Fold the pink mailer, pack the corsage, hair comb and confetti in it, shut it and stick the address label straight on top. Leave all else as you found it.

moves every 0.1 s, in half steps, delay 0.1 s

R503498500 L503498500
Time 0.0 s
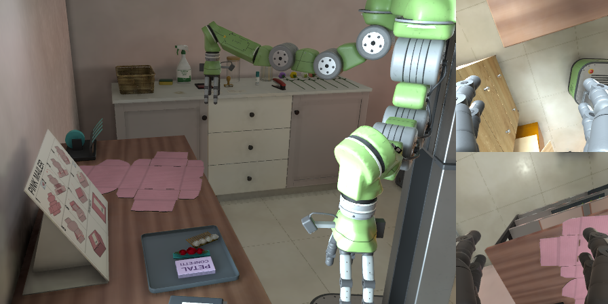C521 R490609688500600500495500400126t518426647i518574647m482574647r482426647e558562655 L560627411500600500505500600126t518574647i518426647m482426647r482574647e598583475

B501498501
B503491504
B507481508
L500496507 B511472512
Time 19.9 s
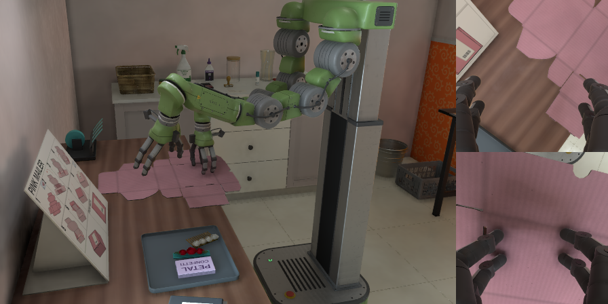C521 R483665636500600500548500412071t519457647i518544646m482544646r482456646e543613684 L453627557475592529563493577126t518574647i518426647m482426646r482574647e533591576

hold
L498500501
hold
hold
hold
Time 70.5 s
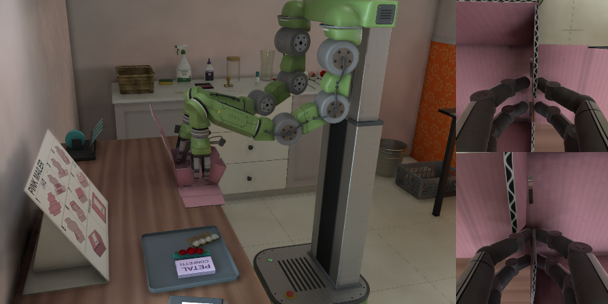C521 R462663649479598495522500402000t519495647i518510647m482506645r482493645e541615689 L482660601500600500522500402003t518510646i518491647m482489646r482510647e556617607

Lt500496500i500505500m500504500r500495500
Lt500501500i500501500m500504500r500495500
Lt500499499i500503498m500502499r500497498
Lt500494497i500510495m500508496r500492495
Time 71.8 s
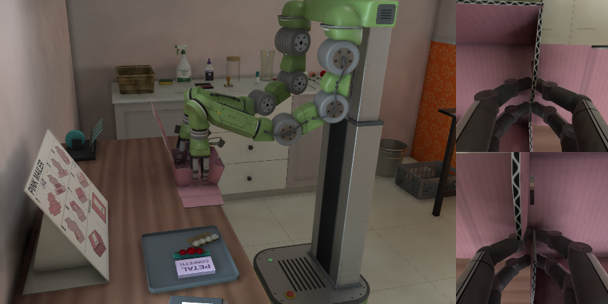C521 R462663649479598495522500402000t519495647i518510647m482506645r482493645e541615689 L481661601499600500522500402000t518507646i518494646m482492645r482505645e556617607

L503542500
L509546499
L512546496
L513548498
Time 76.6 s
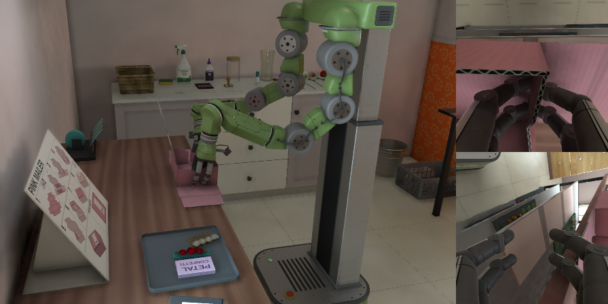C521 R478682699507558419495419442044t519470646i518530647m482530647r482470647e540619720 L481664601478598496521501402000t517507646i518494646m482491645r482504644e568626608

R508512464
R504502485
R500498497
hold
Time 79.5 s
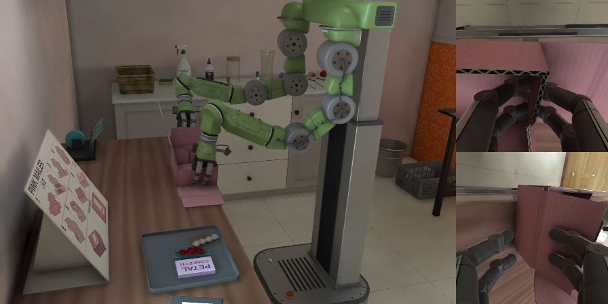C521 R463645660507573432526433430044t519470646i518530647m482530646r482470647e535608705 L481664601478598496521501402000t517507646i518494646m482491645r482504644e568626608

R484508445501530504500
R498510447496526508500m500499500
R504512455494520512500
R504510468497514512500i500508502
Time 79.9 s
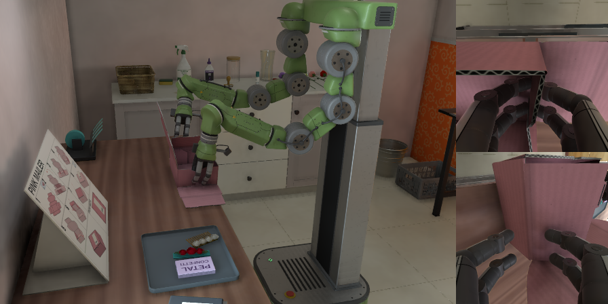C521 R460646650491572431516433427038t519470646i518524645m482531646r482470647e541614702 L481664601478598496522501402000t517507646i518494646m482491645r482504644e568626608

R504508482i500509502
R502506493500502503500i500508502
hold
hold
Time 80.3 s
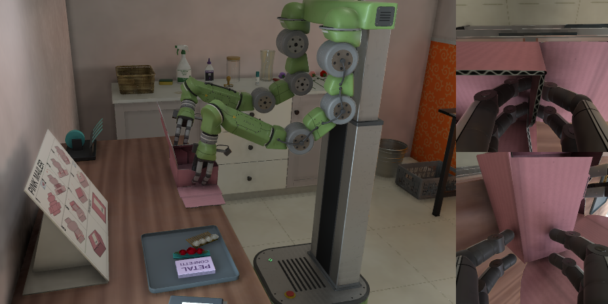C521 R460647648487571431516433427045t519470646i518531647m482530646r482470647e543616702 L481664601478598496522501402000t517507646i518494646m482491645r482504644e568626608

Ri500503501 L512524496497498500500
L512516496498498504500
R502500496 L511506495498496507500
Ri500500501 L509500496498496507500
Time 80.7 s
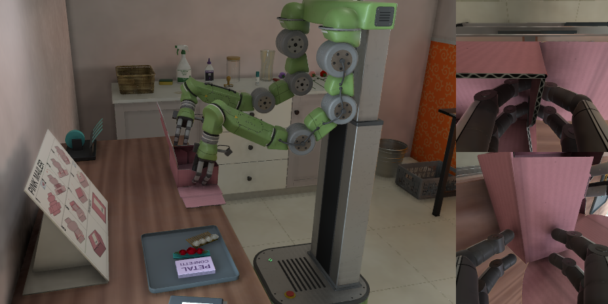C521 R460647648487571431516433428047t519470646i518533647m482530646r482470647e544616702 L482664601476597495523500403000t517507646i518493646m482491645r482504645e570626609

Ri500499500 L506498498498498507500
Ri500498500
Ri500497499
Ri500496499 Lr500484492
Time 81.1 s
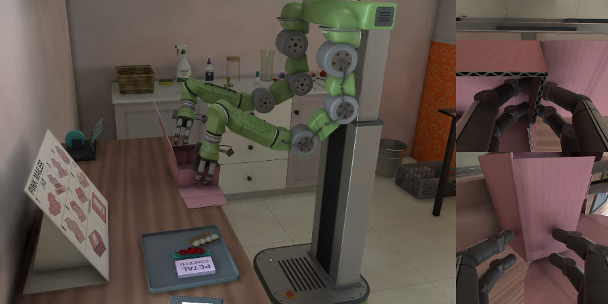C521 R460647648487571431516433427048t519470646i518534647m482530646r482470647e544616702 L482663600472596493524500403000t518507646i518493646m482491646r482505645e573627609

hold
R501502494506502505500i500495499
R500504490514502512500
R497502485523504521500i500495500
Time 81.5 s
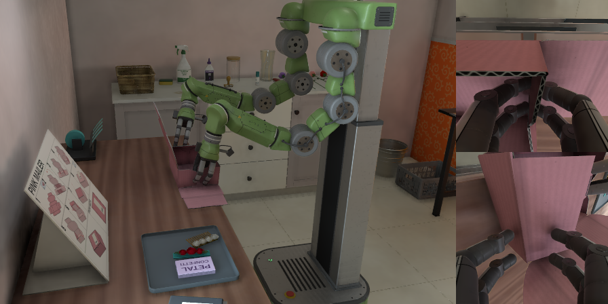C521 R460647647483574434518437424045t519470646i518532646m482530646r482470647e545616701 L482663600473596493524500403000t518507646i518493646m482491646r482505645e572627609

R496504481528506524500
R499506481530508528500
R501508484528508529500 L503504500500500500500
R502508489527508530500
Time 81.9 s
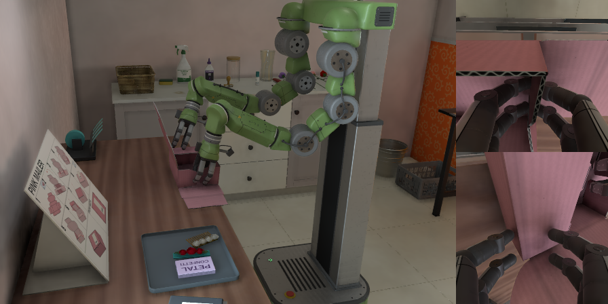C521 R459648644469580449524455414042t519470646i518528646m482530646r482470647e549618699 L482663600473596493524500403000t518507646i518493646m482491646r482505645e572627609

R502510489527508530500
R503512490527506530500
R504516492526506533500i500501500
R504520492525506534500
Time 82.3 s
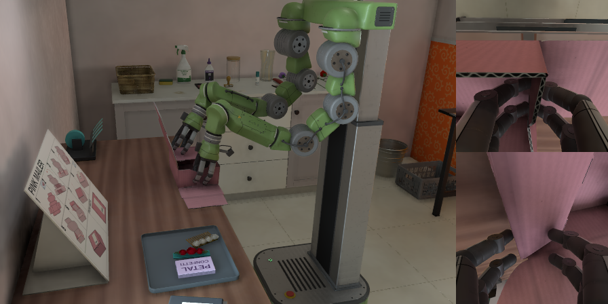C521 R459651643446578469527481406042t519470646i518528646m482530646r482470647e557622698 L482663600473596493524500403000t518507646i518493646m482491646r482505645e572627609

R504522492524504532500
R504524495518502529500
R505524496514502522500m500498500r500503500
R503522498513502515500m500495500r500506500
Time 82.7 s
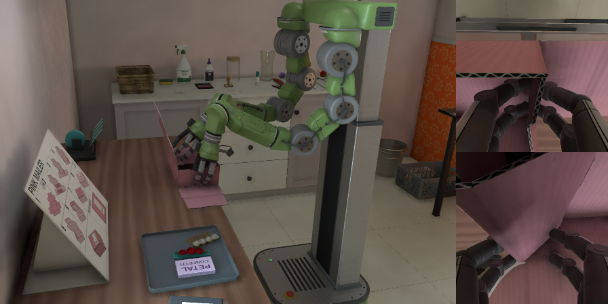C521 R459654642432570479527498404044t519470647i518530646m482530646r482470647e561625699 L482663600473596493524500403000t518507646i518493646m482491646r482505645e572627609

R499520498515500507500r500501500
R498520501511500502500m500495500
R500520503i500500501m500496500
R499520506i500500501m500496500 Lt500491496i501517492m501516493r501484492
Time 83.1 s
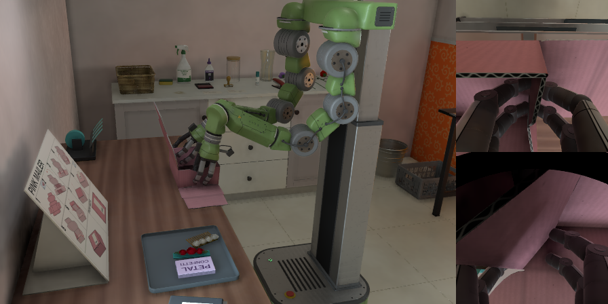C521 R458657642428568485526507404044t519470647i518530646m482524646r482470647e562627699 L482663600473596493524500403000t518507646i518493646m482491646r482505645e572627609

R499518508500500500500m500496500
R499516508m500496500
R499510508m500496500
R499506508i500500499m500496500
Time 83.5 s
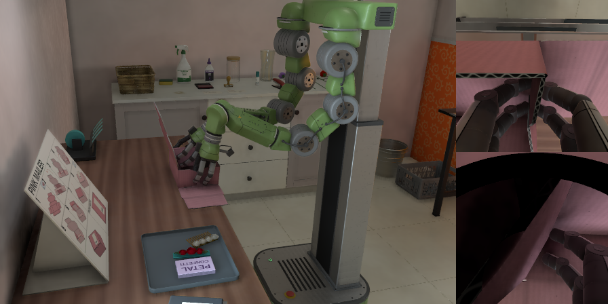C521 R458660643428568485526507404044t519470646i518530647m482520646r482471647e563627700 L482663600473596493524500403000t517507646i518494646m482491646r482505645e572627609

R499502508m500496500
R500502507m500496500
R500500507m500496500
R499500508t500505499i500492499m500493498r500509498
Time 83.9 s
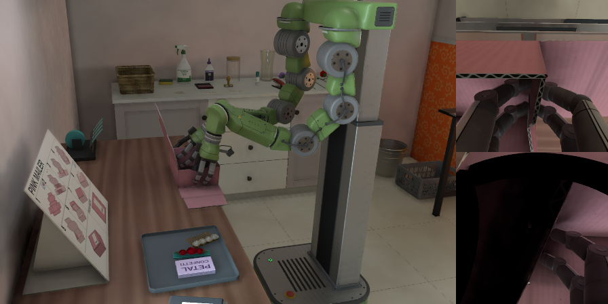C521 R458661644428568485526507404045t519470647i518531646m482517647r482471647e563627700 L482664600473596493524500403000t517507646i518494646m482491646r482505645e572627609

R499500508t500518495i500475493m500477489r500526491
R499500506t500528489i500460483m500463478r500540481
R500498503t500527488i500461480m500464476r500538479
R501498502t500520491i500470484m500468479r500536481
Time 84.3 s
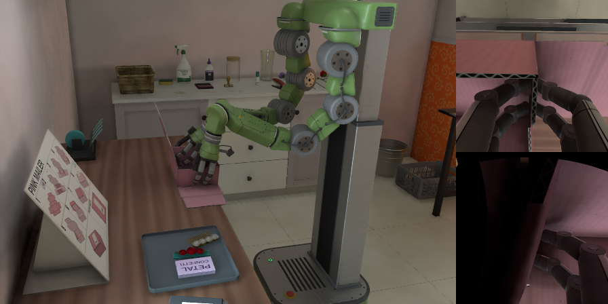C521 R457661646428568486526507404015t519484643i518514642m482506643r482482644e564627701 L482663600473596493524500403000t517507646i518494647m482491646r482505645e572627609

Rt500519491i500477488m500468479r500535481
Rt500520491i500478489
Ri500478488m500467479
Rm500467477
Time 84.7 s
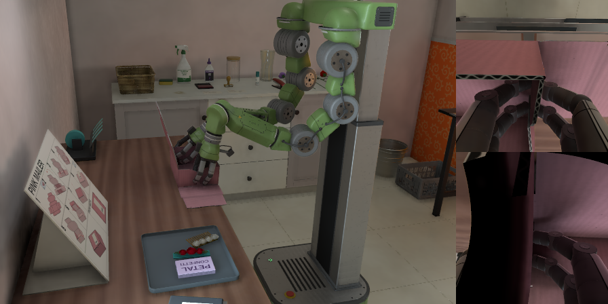C521 R457661646428568486526507404003t519487643i518506640m482504643r482485643e564627700 L482664600472596493524500403000t517507646i518494647m482491646r482505645e573627609

Ri500477486
Li501516492m501516492r501484491
Li501516492m501516492r501484491
R503498500 Li501516492m501516492r501484491
R504496502 Li501516492m501516493r501484492
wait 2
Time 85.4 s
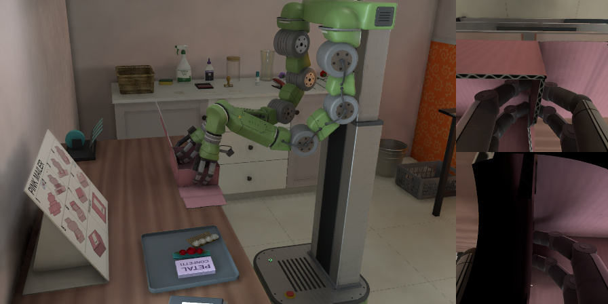C521 R458661646428568486526507404003t519488643i518507640m482504643r482486644e564627701 L482664600473596493524500403000t517507646i518494646m482491646r482505645e572627609

Li501516492m501516493r501484492
Li501516492m501516493r501484492
Ri500476485 Lt500495498i501508497m501509497r501492497
Lt500499500i500501500m500501500r500499500
Lt500501500i500499500m500499500r500501500
Lt500502500i500498500m500498500r500501500
Lt500502499i500498499m500498499r500502499
Lt500503500i500497500m500497500r500503500
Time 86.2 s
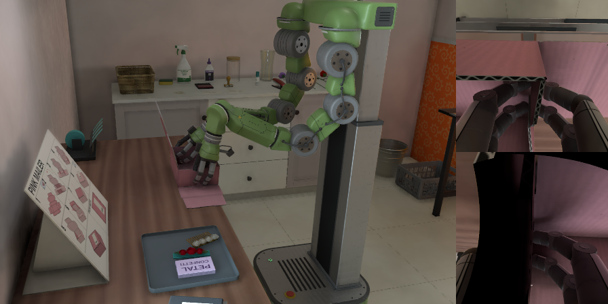C521 R458661646428568486526507404003t519488643i518506640m482504643r482486644e564627701 L482664600473596493524500403002t517510647i518492647m482489646r482506646e573627609

Lt501509500i500489500m500491500r500511500
Lt501512500i500482500m500487501r500515501
Lt501511500i500480500m500490501
Lt501509500i500483500m500495500
